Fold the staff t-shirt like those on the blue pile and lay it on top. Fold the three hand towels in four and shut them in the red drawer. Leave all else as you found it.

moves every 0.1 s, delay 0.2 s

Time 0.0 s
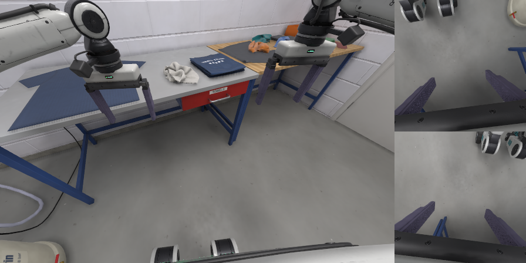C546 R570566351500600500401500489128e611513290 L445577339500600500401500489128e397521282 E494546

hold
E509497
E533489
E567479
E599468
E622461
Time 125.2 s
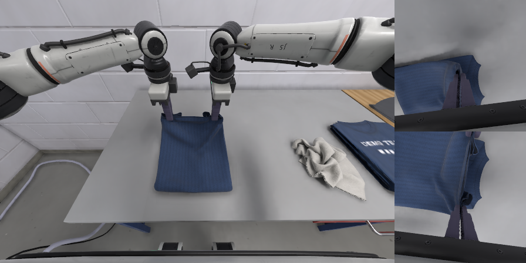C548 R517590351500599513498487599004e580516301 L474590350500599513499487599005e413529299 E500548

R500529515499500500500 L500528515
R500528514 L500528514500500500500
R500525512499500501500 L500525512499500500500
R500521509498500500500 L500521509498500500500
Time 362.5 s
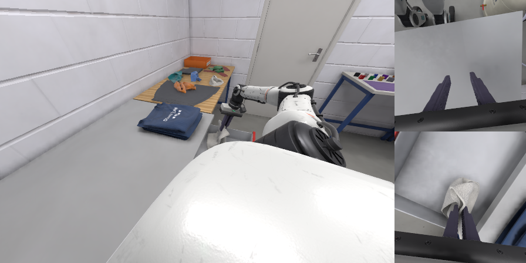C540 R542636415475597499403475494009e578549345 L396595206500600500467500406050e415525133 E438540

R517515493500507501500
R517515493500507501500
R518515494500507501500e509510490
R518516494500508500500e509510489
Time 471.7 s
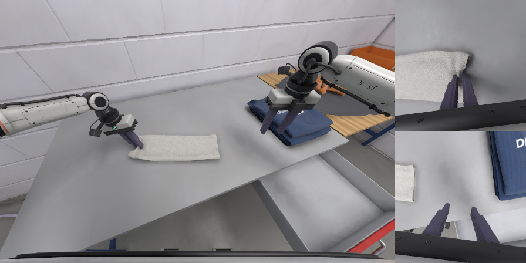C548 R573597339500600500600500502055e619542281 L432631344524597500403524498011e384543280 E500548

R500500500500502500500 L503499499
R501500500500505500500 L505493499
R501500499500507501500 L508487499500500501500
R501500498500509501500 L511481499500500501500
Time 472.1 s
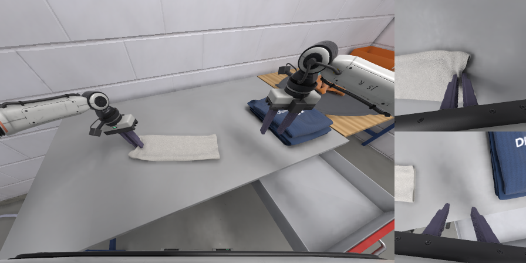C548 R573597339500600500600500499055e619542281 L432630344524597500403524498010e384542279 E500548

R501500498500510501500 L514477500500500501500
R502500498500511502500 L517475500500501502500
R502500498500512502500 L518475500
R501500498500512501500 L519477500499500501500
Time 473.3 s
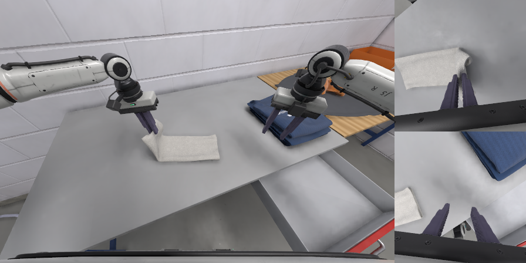C548 R574598337495600503590505457055e623543277 L457603344514599500401514499009e395530289 E500548

R501500498501508500500 L527489500500500504500e525489512
R501500498501508500500e503500497 L528492500500500504500e527489512
R501500499500508501500 L528496500500500503500e526494511
R501500499500509501500 L528500500500500503500e527497511
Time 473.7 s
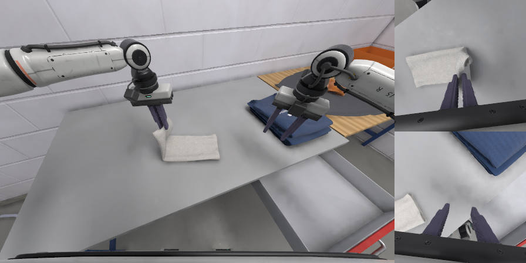C548 R575597336495600504583507444055e624542275 L470596344507600500400507499009e408524296 E500548

R501500499501510501500 L529504499500500503500e529500511
R501500499501509501500 L530505499500500503500e531499510
R501500498501509501500 L530507500501500503500
R501500498501510501500 L530508500501500503500
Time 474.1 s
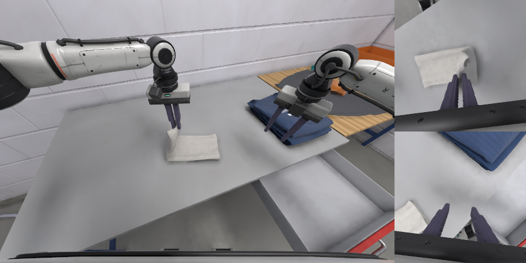C548 R575597336494600506575508434055e625542274 L482596344503600499400503499009e417523300 E500548

R501500498500510501500 L529510500500500503500
R501500498500510501500 L528511500500500503500
R501500498501510500500 L527512500500501503500
R501500498501511500500 L526513500501501503500
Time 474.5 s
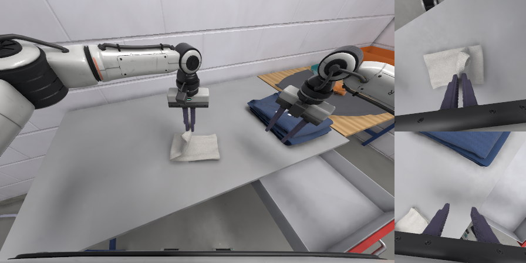C548 R576597335494600508563510423055e626542272 L496601344498600499400498498009e435525304 E500548

R501500498501512501500 L525518500501500503500
R502500499501513501500 L524522500501500503500
R502500498502513501500 L522524500501500503500
R501500498502513501500 L519525500500500502500
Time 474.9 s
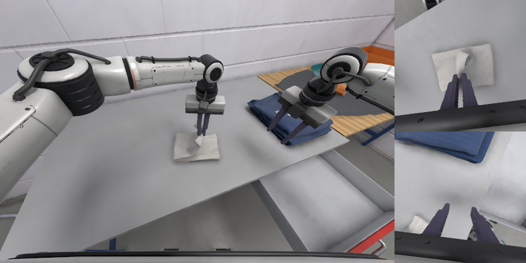C548 R576597334495599510547512413055e627542270 L507609344493600499400493499009e450531304 E500548

R502500498501513501500 L515523500500500502500e526513495
R502500498501514500500 L511521501501500502500
R502500497501515500500 L507519501501500502500
R501500497502515500500 L505517500500500502500
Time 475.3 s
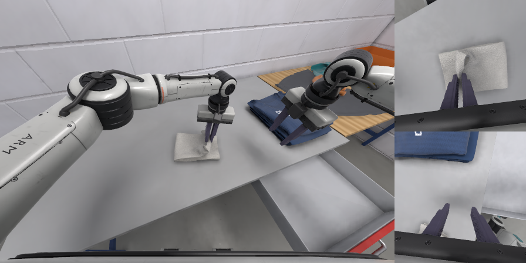C548 R577597333496599513531514406055e628543268 L514618344490599499401490499009e459536303 E500548

R501500498502514500500 L504514500500500502500
R501501498501512500500 L503511500
R502501498500509501500 L501508500501500501500
R501500498500506501500 L500506500
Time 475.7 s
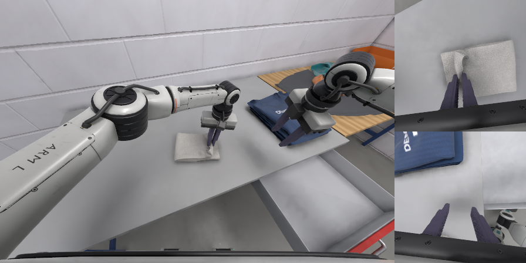C548 R578597332499599517509517402055e629543267 L516625344487599499401487499009e466541301 E500548

R500500499501503500500
R500500500 L500501500
hold
hold
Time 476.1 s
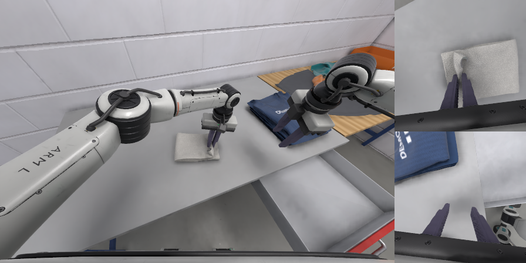C548 R578597332500598518502518402055e629543266 L516627344486599500401486499009e467543300 E500548

L501501500500500499510
L502501500500500497524
L506499500500500494500
L511498500500500492522
L518498500500500490500
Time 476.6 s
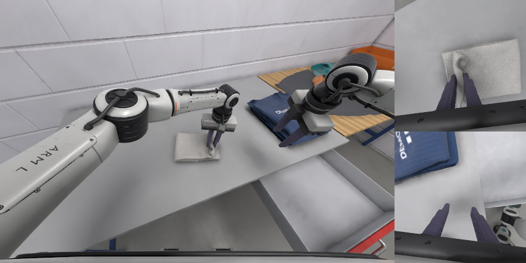C548 R578597332500598518502518402055e629543266 L517627344489599500401489499029e466543301 E500548

L524499500499500488500
L523498500499500489500
L518497500500500491500e495499501
L510493499501500494500
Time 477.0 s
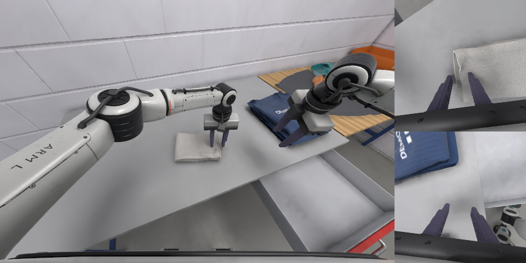C548 R578597332500598518502518402055e629543266 L525626344505600499400505499040e462543302 E500548

L503486499500500497500
L500478498500500498500
L500474497
L500483498
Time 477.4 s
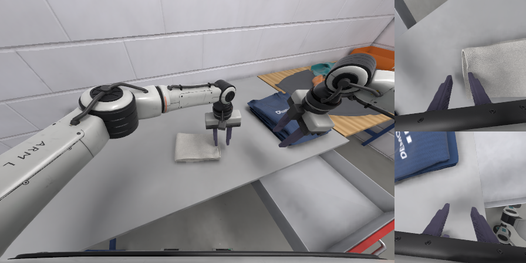C548 R578597332500598518502518402055e630543266 L529622344513599500401513499040e460542302 E500548

L500494499
hold
L500500500
R499500500 L498500499500501500500
R495500500 L486496498500507501500
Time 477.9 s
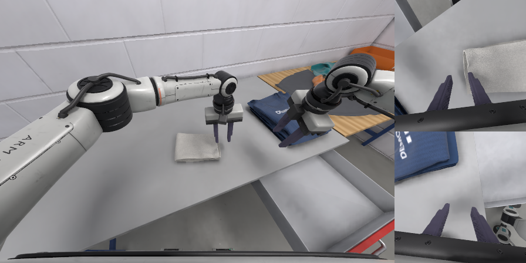C548 R578597332500598518502518402055e629543266 L529615343513599500401513499040e457538303 E500548

R490501500 L473492498501513502503e475490505
R487502500e499499504 L468491498501515502500e472488504
R486503500500500500503 L468492497500516503504
R486502501 L469493496500516503500
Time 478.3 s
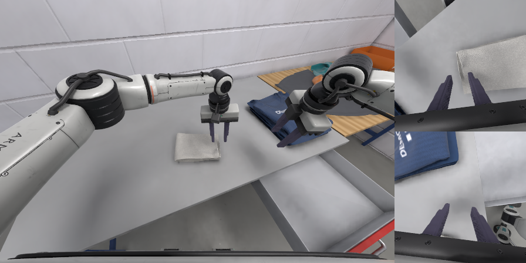C548 R576597332500598518502518402055e629543268 L523614343512599500401512509040e451536304 E500548

R485503501 L471493496501516503500
R484504500 L472494496501516503500
R483504500 L475495496501516503504
R483504500 L476496496500516503500
